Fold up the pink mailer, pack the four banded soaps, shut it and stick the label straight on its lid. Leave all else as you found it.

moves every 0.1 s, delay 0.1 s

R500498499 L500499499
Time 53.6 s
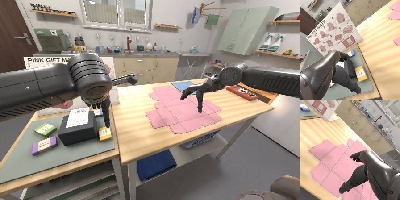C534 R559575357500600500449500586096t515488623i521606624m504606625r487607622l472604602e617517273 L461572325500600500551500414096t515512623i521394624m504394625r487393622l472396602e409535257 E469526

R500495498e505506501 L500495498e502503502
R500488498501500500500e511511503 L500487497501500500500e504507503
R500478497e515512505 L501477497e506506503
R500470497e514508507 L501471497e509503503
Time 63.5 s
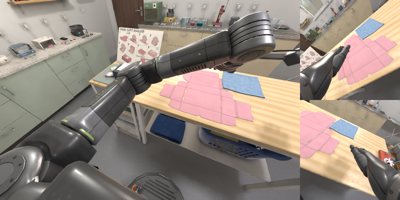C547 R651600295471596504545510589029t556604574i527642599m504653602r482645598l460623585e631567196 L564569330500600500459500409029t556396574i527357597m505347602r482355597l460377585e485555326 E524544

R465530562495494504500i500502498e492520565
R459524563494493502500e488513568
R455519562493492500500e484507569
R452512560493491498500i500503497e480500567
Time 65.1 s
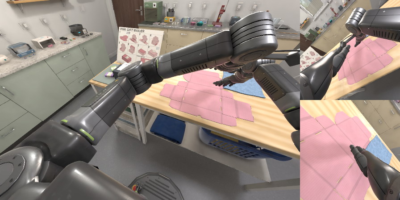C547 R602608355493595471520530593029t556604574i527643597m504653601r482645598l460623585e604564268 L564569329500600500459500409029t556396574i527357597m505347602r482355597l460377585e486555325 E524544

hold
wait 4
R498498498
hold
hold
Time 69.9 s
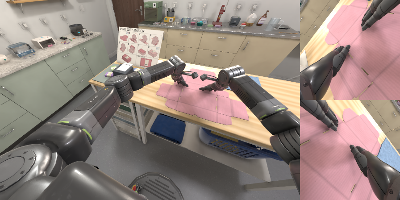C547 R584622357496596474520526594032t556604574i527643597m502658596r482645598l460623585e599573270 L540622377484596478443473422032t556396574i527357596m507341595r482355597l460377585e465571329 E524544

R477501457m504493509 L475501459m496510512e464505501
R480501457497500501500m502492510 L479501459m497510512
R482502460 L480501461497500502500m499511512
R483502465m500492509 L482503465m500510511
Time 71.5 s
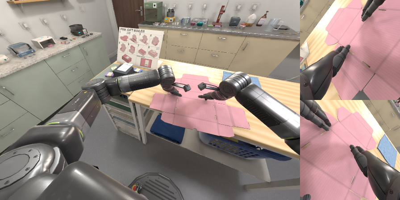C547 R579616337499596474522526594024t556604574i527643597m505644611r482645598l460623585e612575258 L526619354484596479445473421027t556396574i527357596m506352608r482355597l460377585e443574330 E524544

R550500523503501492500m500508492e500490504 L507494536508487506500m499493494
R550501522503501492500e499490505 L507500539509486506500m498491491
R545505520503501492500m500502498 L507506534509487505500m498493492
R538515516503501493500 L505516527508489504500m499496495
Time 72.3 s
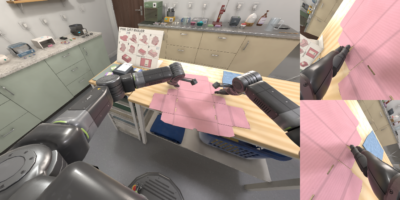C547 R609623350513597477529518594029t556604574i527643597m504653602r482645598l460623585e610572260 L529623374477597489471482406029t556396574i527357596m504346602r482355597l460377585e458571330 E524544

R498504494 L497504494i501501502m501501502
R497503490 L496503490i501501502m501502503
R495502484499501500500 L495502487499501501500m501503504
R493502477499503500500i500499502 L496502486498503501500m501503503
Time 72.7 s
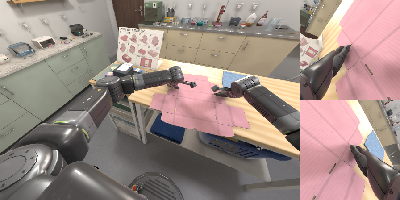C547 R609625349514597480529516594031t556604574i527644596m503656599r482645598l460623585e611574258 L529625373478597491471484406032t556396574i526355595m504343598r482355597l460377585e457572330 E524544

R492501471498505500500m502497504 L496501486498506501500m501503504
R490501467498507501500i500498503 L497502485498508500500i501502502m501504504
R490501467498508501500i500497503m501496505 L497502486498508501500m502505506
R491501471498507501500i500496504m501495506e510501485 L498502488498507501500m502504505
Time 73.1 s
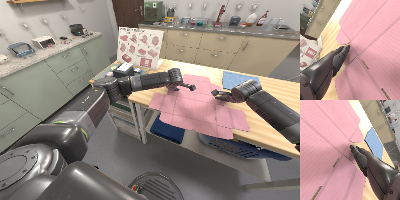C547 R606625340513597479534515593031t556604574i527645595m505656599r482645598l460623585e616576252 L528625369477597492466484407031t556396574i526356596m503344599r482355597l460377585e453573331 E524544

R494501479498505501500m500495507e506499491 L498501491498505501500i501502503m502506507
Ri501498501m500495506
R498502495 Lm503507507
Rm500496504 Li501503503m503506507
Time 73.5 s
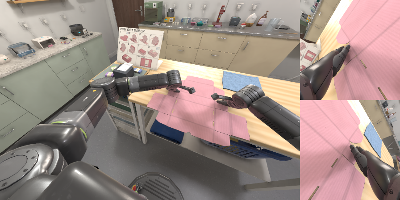C547 R604625333512597479540515591030t556604574i527643598m505655600r482645598l460623585e619576247 L528625366477597494460485410030t556396574i527356597m503345600r482355597l460377585e451573331 E524544

Ri500498502m500496505 Li501504504m503506507
Ri500499502m500495506 Li501503503m503506507
R498502496m500494507 L499503496i501501501
R498502495i500498502m500496505 L498503495m503506506
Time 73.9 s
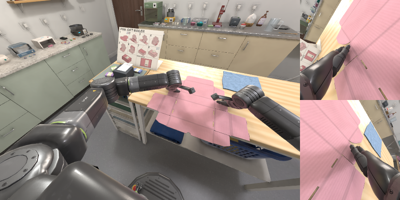C547 R604625333512597479540515590030t556604574i527643597m505655600r482645598l460623585e619576247 L528625367477597494460485410029t556396574i527358598m504346601r482355597l460377585e451573331 E524544

R497502493i500500501 L497503494
R497502493m500496505 L497502493i500501500m503507506
Rm500494507 Lm503507507
Ri501499501
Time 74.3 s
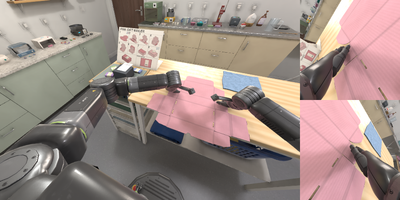C547 R603625331512597479540515590031t556604574i527644597m504655600r482645598l460623585e619576246 L527625365477597494460485410029t556396574i527357597m504347601r482355597l460377585e450574331 E524544

Rm501494506 Li500502502
Rm501493506
Ri500499501m501494505 Lm502508508
R498503497i501500499m501493506 L497503498 B500499500
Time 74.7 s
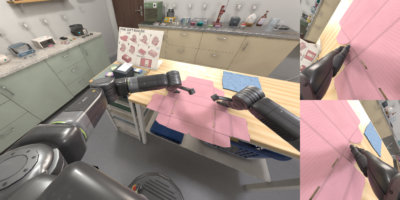C547 R603625331512597479540515590029t556604574i527643598m504653602r482645598l460623585e619576246 L527625365477597494460485410029t556396574i527358598m505347601r482355597l460377585e450574331 E524544

R496503498m501493506 L495503499m502508508 B500497500
R493503499m501493506 L492503500m502507508 B500494500
R490503500i500501498 L490503501 B500490501
R488503502m501495505 L487503502i499501501 B500487501
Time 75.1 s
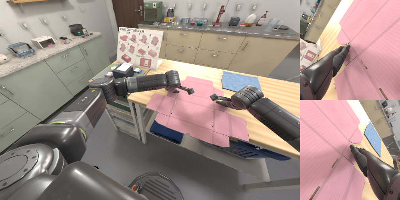C547 R602625332512597479540515590028t556604574i527642598m504651602r482645598l460623585e619577247 L526625366477597495460485410028t556396574i527358598m505347602r482355597l460377585e449574331 E524544

R487503502i500501497m502496504 L486503503 B500486501
R486503503i501501497 L485503503i499500501 B500486501
R486503503i501502496m501497504 L486503503 B500486501
R486503503i500503495m501496505 L486503503 B500487500
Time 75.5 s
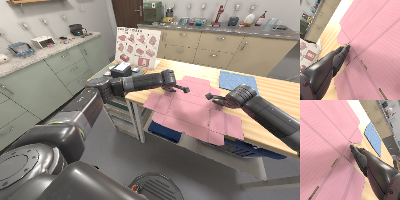C547 R597625334512597479540514591028t556604574i527643598m504651602r482645598l460623585e616577250 L521625368477597495460485410029t556396574i526358598m505347602r482355597l460377585e445574331 E524544

R488503502497501501500i501503493m501496506 L488503502i500498499 B500489500
R492503501i501504493 L491503501 B501492500
R495503500i500503494m501494507 L494503500497501501500i501498498
R498503499i499499502m501496505 Li501500499
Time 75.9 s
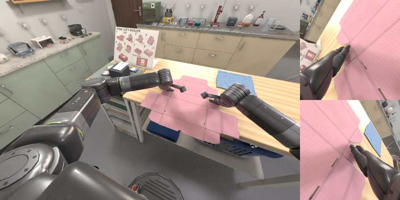C547 R593625336512597479540515590030t556604574i528646592m505653603r482645598l460623585e614578253 L518625370477597495460485410029t556396574i526356597m504347602r482355597l460377585e442573331 E524544

Ri499498504
Rm500497503
Ri500498503m501497503 Lm502506506
hold
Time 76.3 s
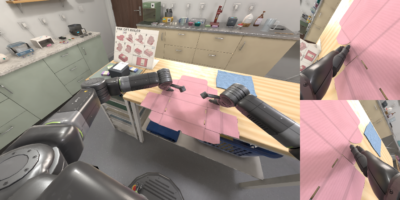C547 R593625335512597479541514590029t556604574i527645595m504653603r482645598l460623585e615578253 L518625370477597495459485410029t556396574i527357596m505347603r482355597l460377585e442573331 E524544

hold
R500487500500500500500 L500487500500500500500
R498478499501499500500m502497503 L499477501500501499500
R490479497504494500500m501498502 L495479507502506496500
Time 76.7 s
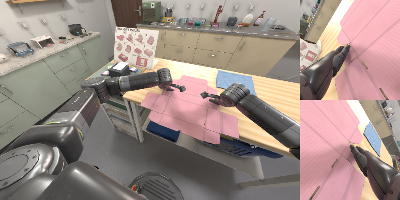C547 R593623335512597480540514590028t556604574i527643597m505651605r482645598l460623585e614577253 L517623370477597495459486410027t556396574i527357596m506351606r482355597l460377585e441573330 E524544

R478492493507488500500m500502497 L488493512503512492500m499496496
R471502490510483499500m499503496 L483504516505516489500m498494494
R469505491511482499500m499503497 L483506518506517487500
R470506491512482499500 L484507519506516487500
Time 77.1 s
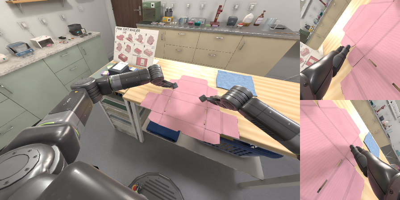C547 R585620334516598492526504597029t556604574i527643597m505652603r482645598l460623585e617578250 L514621375487599503445495417029t556396574i527357596m505348604r482355597l460377585e433572329 E524544

R471506492512483500500 L484507519506516487500
R472506491512483500500 L484508519505517487500
R472506491511482500500e505508485 L484508519506517487500
R471506490512482499500e504508485 L484508520506516487500
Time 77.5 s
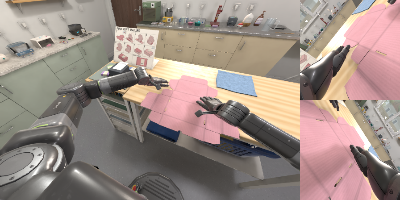C547 R575623331516598511503489599029t556604574i527643597m504653602r482645598l460623585e619582243 L509624383505599511428511431029t556396574i527357596m504347602r482355597l460377585e421575324 E524544

R471505491512483499500 L484508519506516488500
R473506491511483500500 L485508520505516488500
R474506492511484500500 L486509520505516489500
R475506492511484500500 L490515524504516492500e518527498
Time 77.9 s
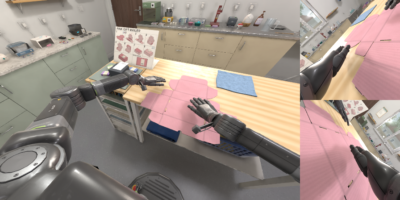C547 R564625329513595529480474595029t556604574i527643597m504653602r482645598l460623585e620585238 L504627391523596514418527449029t556396574i527357596m504347602r482355597l460377585e415577321 E524544

R475506492511484499500 L495522526503518496500
R476512492510484499500 L500522520502515498500
R477522493510485500500 L502512510501509499500
R484529494507489500500
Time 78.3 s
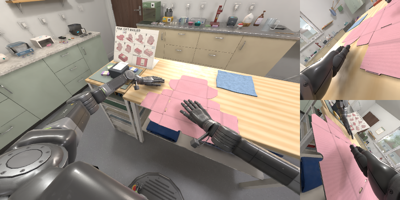C547 R554628327507590543461462584029t556604574i527643597m504653602r482645598l460623585e620590233 L502634399532594512412534467029t556396574i527357596m504347602r482355597l460377585e425586322 E524544

R490530495
R497523499506498498500
R501513503511500496500e490520488
R504507505515501493500
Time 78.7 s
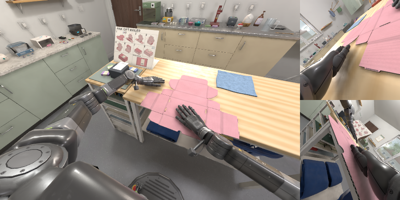C547 R550638327503586552454455577027t554606572i527644597m504653602r482645598l460623585e617597230 L502635399532594512412534468029t556396574i527357596m504347602r482355597l460377585e427586322 E524544

R505505506517501491500
R505504506518501491500t502497503
R505503507518501490500t503497503
R505503505513502492500t503497504 L511499497500503500500
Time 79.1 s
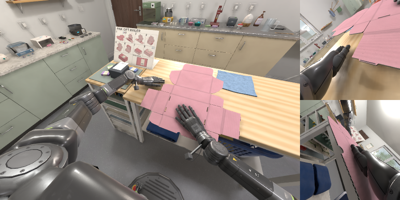C547 R551638330510571569450443566028t554606572i527644596m504653602r482645598l460623585e612606223 L502635400532594512412534468029t556396574i527357596m504347602r482355597l460377585e427586323 E524544

Rt502497504i500498502 L527499493500508500500
Rt503496504 L543499489500512500500
R504503501500501498500t503496504 L549499487500513500500
R504504501t502496505i501498502 L550499485500512500500
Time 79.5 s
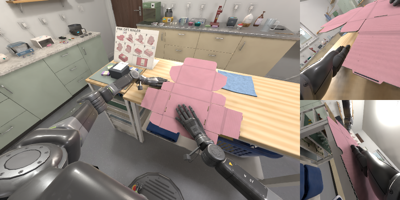C547 R552637331513564576448440560028t553606573i526644596m504653602r482645598l460623585e607612219 L513635397533594508409534477029t556396574i527357596m504347602r482355597l460377585e434587324 E524544

Rt506495505 L550499482500510500500
R503503500495502500500t502496505i501498503 L547498482500507500500
R502503498489502502500t505495504 L543499482500505500500e523499501
R501503497483501505500t505495504i501497504 L531499487e515498501
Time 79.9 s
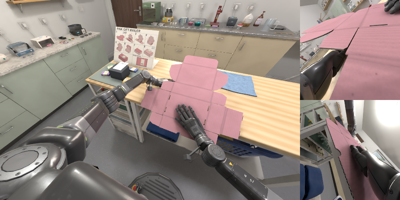C547 R551637331512566574449440561030t555604574i527644596m504654601r482645598l460623585e607612219 L531635391534594504407534489029t556396574i527357596m504347602r482355597l460377585e448587326 E524544

R501504496481501506500t504496503i501498503 L516500493
R501503495480501506500i501497503
R500503494480502505500t504497503
R500503494480501506500t503497503i500496504
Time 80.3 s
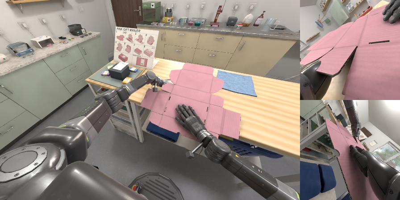C547 R550638328504581559453450573032t556603575i527645596m504654601r482645598l460623585e614603225 L537635388534594503406534490029t556396574i527357596m504347602r482355597l460377585e452586326 E524544

R500504494480500508500t502498502i500497504
R500505494481499510500t503498501i500496505m500497503r501500500e512472518
R499506494481499511500t500500501m500496505r501498502
R499507495480499511500t498503498i500496504
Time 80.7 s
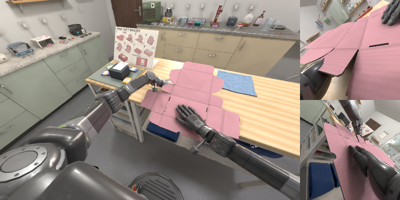C547 R549637326492590542458459581036t559600578i527646595m504657597r482648593l460623585e618594231 L537635388534594503407534490029t556396574i527357596m504347602r482355597l460377585e452587326 E524544

R499508494479499511500t497504497r501495505l500500501
R499509495482499508500t497503497i500495505m500494507r501495505l500499501
Ri500495505m500493508r500493508
Ri499495505m500493509r500492510l499496505
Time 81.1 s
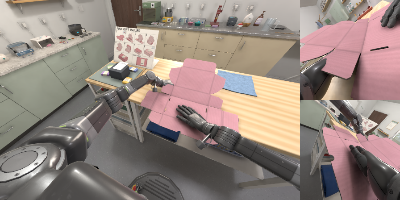C547 R548637324479594528461466585032t556604575i527644596m504657597r483649591l461625582e621586234 L537635388534594503407534490029t556396574i527357596m504347602r482355597l460377585e452587326 E524544

Ri499495505m500493509r500491511
Rm500492509l499496505
Ri499496505m500492509
Rm500492509r500494508 L503493496500503501500
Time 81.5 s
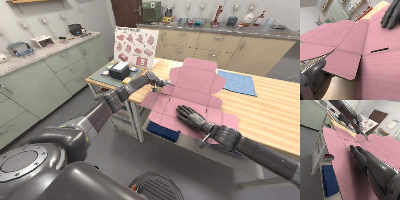C547 R548636324478594527461466586030t555604575i527643597m504656599r482648594l460624584e622585234 L537635388534594503407535490029t556396574i527357596m504347602r482355597l460377585e452587326 E524544

Rm500490510r500493508l499497504 L507488490500508502500
Rr500492509 L508481485500513503500
Rm501490511 L504478482500514504500
Ri499497503m500490510r501492509 L497477481501514505500
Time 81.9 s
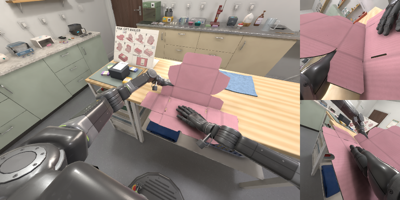C547 R548637324478594527461466586029t555604575i527642598m504654601r482646596l460623586e622585234 L539631384533594499406533500029t555396575i527357596m504347602r482355597l460377585e454585326 E524544

L492482479501514506500
Ri498498502 L490487477502511504500
L488493475504505502500
Rm500490510l500498501 L487498476507500500500t502501499e457506495
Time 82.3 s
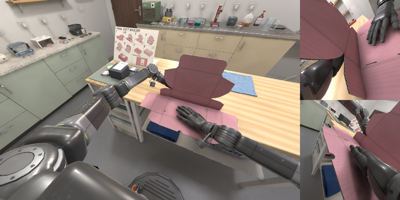C547 R548636324478594527460466585029t555604575i527642598m504654601r482646597l460622586e622585235 L537625377528596496405528515029t554396575i527357596m504347602r482355597l460377585e451582328 E524544

Rl500498501 L487502477509498499500e457506493
Ri499499501l500499500 L489505481510497498500t505502499
Rl499499500 L491508484509498498500t506502500
Rm500490510r500493507l499499499 L494507490507499498500t507502500
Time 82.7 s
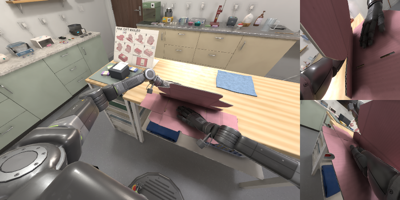C547 R548636324478594527460466585029t555604575i526642599m505653602r483645597l461621587e622585235 L533625370528596506405527516028t551395574i527357596m504347602r482355597l460377585e437584326 E524544

Rl499500499 L497504494
Ri499500501l499500498 L501500502499501500500
Rl499501496 L505496509494502501500t509503500
Ri499500500m499491510l499502495 L509494516491503502500
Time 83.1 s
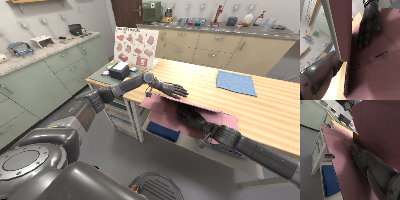C547 R548636324478594527460466585029t555604575i526643598m505653602r483645597l460622587e622585235 L532626368529595510405527517028t552395574i527357596m504347602r482355597l460377585e432585325 E524544

R501511497i500497503l499502495 L511495521489504502500t506503500
Ri500497503r500492508 L502496529491501503500t504502501
Ri500500499m499490510l500501500 L486496538495496504500
R501502497m499489511l500501501 L468494542499491506500t504502501
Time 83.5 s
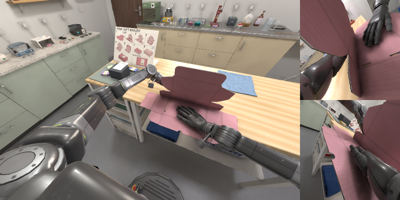C547 R548637324478594527461466585030t555604575i526643598m505654601r483646596l459624582e621585235 L534625377526596497405527515031t559397574i527357596m504347602r482355597l460377585e446582328 E524544

R500490497i500500499r499491509l501500502 L459492539500490507500t500500501
R503477495491499497500l501498503 L453489532500490507500e484481504
R508466492491496496500r499493507 L449486525500490506500t496498500
R512460490491493494500i501501500m499493506r500499501 L446485518501490506500
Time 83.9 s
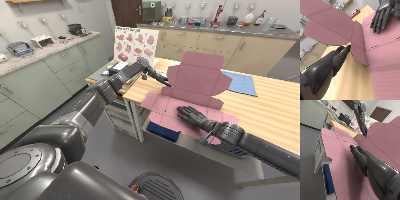C547 R549632322480596521459472587025t555604575i526643597m504646610r482638604l460623584e623581235 L518622390518598498402518503031t559398575i527357596m504347602r482355597l460377585e446576329 E524544

R513457490491492494500m500505495r500506495 L445486514501490506500t497498499
R513457490491491494500m501508492r500507493 L445484507500490506500
R513458491492492494500m501509491r500506494e505457502 L446484497500490505500
R510468493494494495500m500506494 L452483482500491504500t499500500
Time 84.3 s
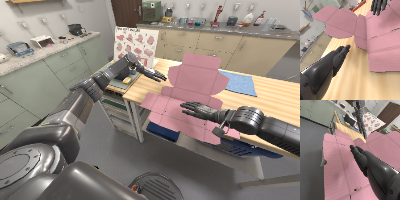C547 R553618319485598511450483585027t555604575i527644597m504648608r482642601l460623585e627563238 L500617395512599501401512492029t557396574i527357596m504347602r482355597l460377585e432572329 E524544

R505482495m500503497 L458483467500492502500e437491476
L465482455499493501500e437489470
L469484450499494500500e442487467
L471485449499494500500e447485465
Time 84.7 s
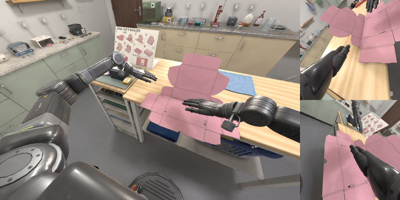C547 R556610317489599505445490583030t555604575i527644597m504653602r482645597l460623585e628555237 L482611383508600502403508479029t555396574i527357596m504347602r482355597l460377585e410569320 E524544

L471484450500494500500
R500499499500499500500 L478487461
L489492479499498499500
hold
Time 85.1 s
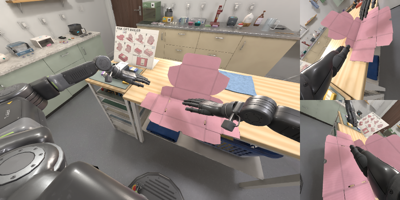C547 R556610317489599505445490583030t555604575i527644597m504653602r482645597l460623585e628555238 L472606368508600503404508473029t556396574i527357596m504347602r482355597l460377585e391562307 E524544

L502499500499500500500
R501500500
hold
L500499498
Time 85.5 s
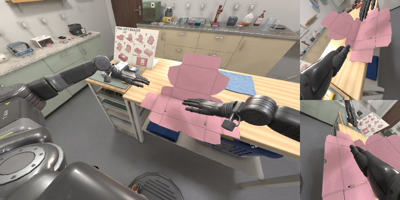C547 R556610317489599504444490582030t555604575i527644597m504653602r482645597l460623585e628555238 L472605366508600502404509473029t556396574i527357596m504347602r482355597l460377585e390562306 E524544

hold
R501499498
hold
hold
hold
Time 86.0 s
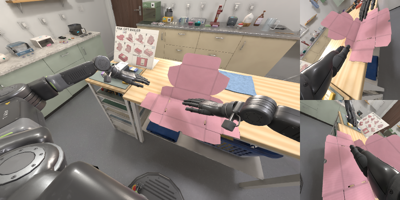C547 R556610317489599504444490582030t555604575i527644597m504653602r482645597l460623585e628555238 L472605366508600502404508473029t556396574i527357596m504347602r482355597l460377585e390562306 E524544

Li500500501
Lt512509506i497505507m500510509r500503503
Lt523535522i493515515m499549524r501524517l501510509
Lt513565540i490530523m500593506r504575518l507546519
Lt477587545i491531520m502595467r507598482l516577498
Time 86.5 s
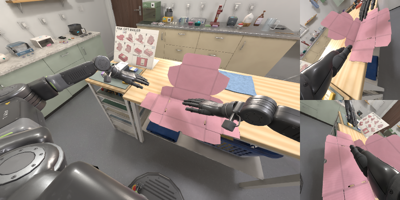C547 R556610317489599504444490582030t555604575i527644597m504653602r482645597l460623585e628555238 L472606366508600502404508473029t567405580i524361603m504361614r483361603l460379587e390562306 E524544

Lt442585530i495523512m503561449r506576454l517570470
Lt446558512i498512505r504534455l507541460
Lt470528500r501506480l506510473
Lt492511497m500500497r500501493l504500490
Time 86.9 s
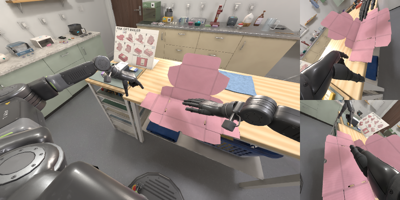C547 R556610317489599504444490582030t555604575i527644597m504653602r482645597l460623585e628555238 L472606366508600502404508473062t528501626i515393623m506456577r490459575l475461571e390562306 E524544

Rt501500500i500499501 Lt494504499r500500495l502500495
Rt512490505i497494506m500491508r501497503
Rt523464522i493483516m499451524r501475518l501490509
Rt511435540i490472522m500406506r505423517l506457519 Lr500500499
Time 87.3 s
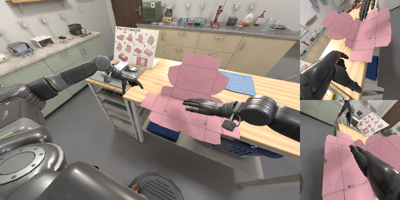C547 R556610317489599504444490582030t558602576i526642599m504652604r482645598l460623585e628555238 L472605366508600502404508473072t516512623i515394623m506456574r490460567l479461560e390562306 E524544

Rt476413545i491472519m502404467r507401481l515424500
Rt445416530i495477512m503439453r506424452l517429467
Rt446444512r503468454l507459459
Rt470470498l505489474
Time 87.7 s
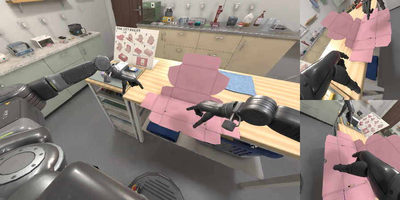C547 R556610317489599504444490582046t550517624i516611621m506546588r489544590l472549590e628555238 L472606366508600502404508473072t515512623i515394623m506456574r490460567l479461559e390562306 E524544

Rt491488497m500499494r501499493l504500494
Rt494495498r500500496l502500496
R502500505499496500500r500501497 L508498489501500498500t500491501i500513502
R505502517498490499500m500500499 L521499472502500494500t500486501i500518502
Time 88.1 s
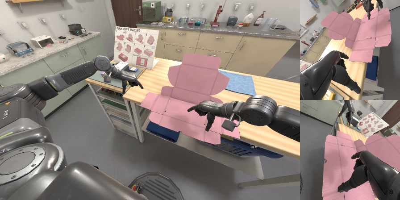C547 R556610317489599505444490582072t520488623i516606623m506543575r490539567l478539563e628555238 L472606366508600502404508473072t515512623i515394623m506456574r490460566l479461559e390562306 E524544

R506503528497483498500 L532499457502500491500t500486501i500517501
R507503532497480497500 L537500450502501490500i500513500
R506502533497479497500 L539500450503501490500i500512500
R506502533497480497500 L539501449503501490500t500498498i500506500
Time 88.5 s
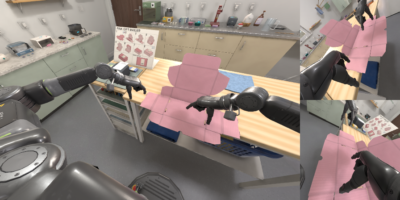C547 R558611326491600499430494571072t515488623i516606623m506543574r490540566l479539560e624557246 L482605354517598505405518473046t515496626i515414625m506456574r490460566l479461559e387562303 E524544

R506508531498481498500 L539500449503501490500t500493499i500505500
R505519528498482498500 L538500449502501490500t500488500
R504528521499486498500 L539501449502501490500t500496500i500505500
R502531511e482514516 L539501449502501490500t501487500i501515498m500500497r500499498l500499498
